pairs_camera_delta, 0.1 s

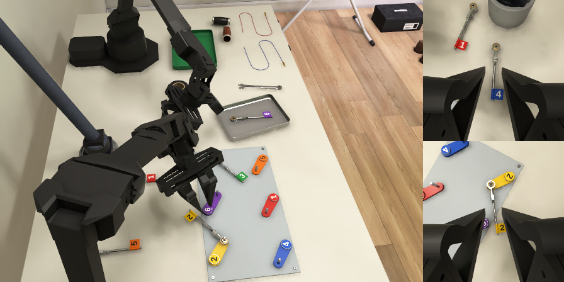R -18 140 833, 27 85 44, -77 47 -43, 24. L -120 -21 995, -51 73 45, -42 -67 61, 24. Camera 801, 1 -66 -75

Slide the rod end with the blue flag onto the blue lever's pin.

R: position x=-6 y=-21 z=+10 rotation rx=+2.8 ry=+7.6 rz=+7.9 | L: position x=+32 y=-17 z=+3 rotation rx=+0.0 ry=-2.9 rz=-3.5
